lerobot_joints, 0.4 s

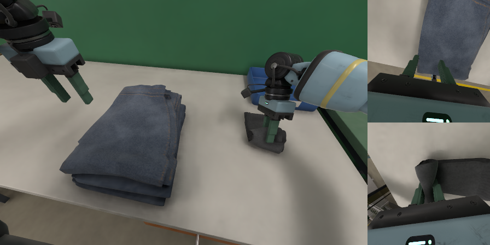R joints 127 22 -100 61 -69 107 -57, 565 -195 857, -44 -5 -90, 89 11 -44, 20. L joints 137 61 -76 112 -76 108 55, 462 314 1019, 8 -2 -100, 3 -100 2, 50. Torso joints 321. Base. Head 10 45. Camera 221 14 1224, 70 12 -71, 17 -98 0
{"right_j1.pos": 126.6, "right_j2.pos": 22.2, "right_j3.pos": -99.8, "right_j4.pos": 61.1, "right_j5.pos": -68.9, "right_j6.pos": 106.6, "right_j7.pos": -57.2, "right_grip.pos": 18, "left_j1.pos": 136.7, "left_j2.pos": 61.3, "left_j3.pos": -76.1, "left_j4.pos": 111.5, "left_j5.pos": -76.5, "left_j6.pos": 107.8, "left_j7.pos": 54.7, "left_grip.pos": 45, "t1.pos": 321.4, "forward.pos": 0.0, "left.pos": 0.0, "turn_left.pos": 0.0, "pan.pos": 10.0, "tilt.pos": 45.1}

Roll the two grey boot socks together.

{"right_j1.pos": 128.1, "right_j2.pos": 23.9, "right_j3.pos": -99.0, "right_j4.pos": 63.9, "right_j5.pos": -72.6, "right_j6.pos": 100.7, "right_j7.pos": -55.0, "right_grip.pos": 54, "left_j1.pos": 136.7, "left_j2.pos": 61.3, "left_j3.pos": -76.1, "left_j4.pos": 111.5, "left_j5.pos": -76.5, "left_j6.pos": 107.8, "left_j7.pos": 54.7, "left_grip.pos": 45, "t1.pos": 321.4, "forward.pos": 0.0, "left.pos": -0.2, "turn_left.pos": 0.0, "pan.pos": 9.9, "tilt.pos": 45.1}
